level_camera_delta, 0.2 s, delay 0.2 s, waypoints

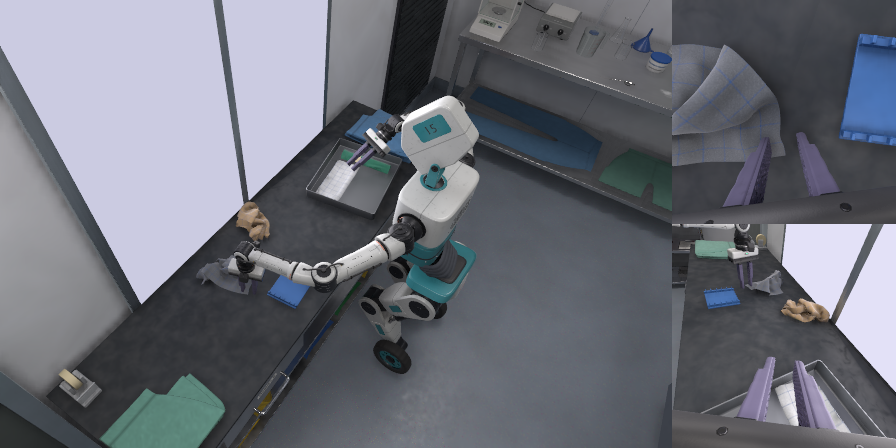R 148 1417 1461, -70 57 -43, -52 0 85, 26. L -253 1626 957, -3 100 1, 98 3 -20, 36. Base. Camera 1639, 4 78 62, 100 -6 0

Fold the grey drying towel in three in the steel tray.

R499500500501500499500 L497503501500500499491 B500500500
